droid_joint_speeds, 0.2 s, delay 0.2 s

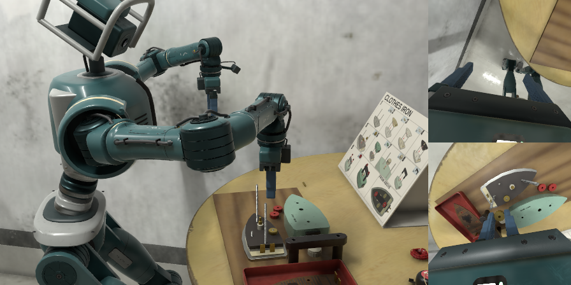R joints 106 48 -102 110 99 -86 -104, 430 -196 950, 0 0 -100, 27 96 0, 21. L joints 97 73 -77 126 -76 105 -126, 341 297 1009, 0 1 -100, 0 -100 -1, 110. Torso joints 342. Base. Camera 203 -1235 1467, 9 93 -35, 99 -10 -4

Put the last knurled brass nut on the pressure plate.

[-0.29, -0.02, -0.13, 0.19, -0.37, 0.25, 0.20, 1.00, 0.00, 0.00, 0.00, 0.00, 0.00, 0.00, 0.00, 0.00, 0.000, 0.000, 0.000, 0.00]
